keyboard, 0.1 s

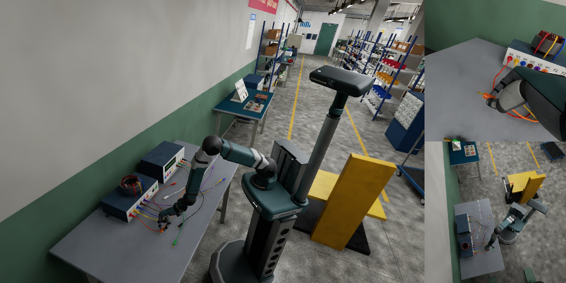R -190 1053 781, -14 89 -43, -93 3 36, 0, tips 16 36 124, 16 59 125, 7 44 65. Base. Camera 1108, 4 51 86, 100 -8 0

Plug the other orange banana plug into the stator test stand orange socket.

> d2 r2 w14 k3 e5 l2 x1 middle 0 1 -1
